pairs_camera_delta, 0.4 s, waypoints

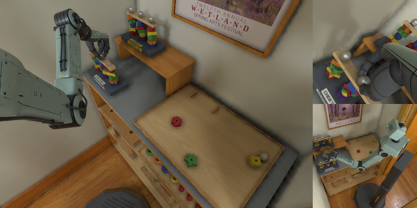R -286 -252 873, 1 62 78, 41 -71 57, 14, tips 13 40 147, 33 71 149, 8 74 150, -13 52 67. Base. Camera 678, 0 -64 -76

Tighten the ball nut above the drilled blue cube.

position x=+1 y=-1 z=-3 rotation rx=-0.1 ry=-8.9 rz=-10.7 grip=+2 thumb thumb_x=+0 thumb_y=-2 thumb_z=+0 index index_x=+0 index_y=+1 index_z=+0 middle middle_x=+0 middle_y=+1 middle_z=+0 ring ring_x=+0 ring_y=+0 ring_z=+0 | base forward=+0 left=+0 turn_left=+0.0
